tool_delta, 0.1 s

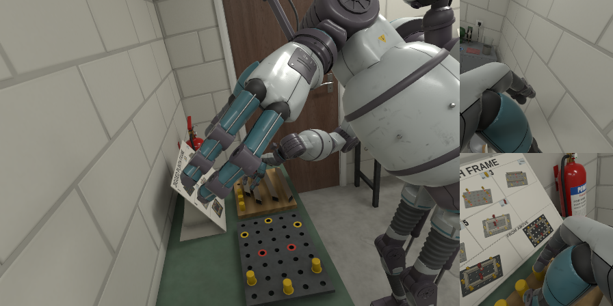R -41 644 981, -58 72 -38, -53 1 85, 17, tips 21 32 153, 22 85 155, 8 54 93. L -53 135 296, -81 59 -1, 3 5 100, 119, tips 21 14 152, 30 -130 154, 6 -130 154. Base. Camera 1596, -9 44 89, 98 19 0

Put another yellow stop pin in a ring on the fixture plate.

R488530506495502504500t500499500i500500500m500500500 L500500500500500500500t500500500i500500500m500500500 B500500500
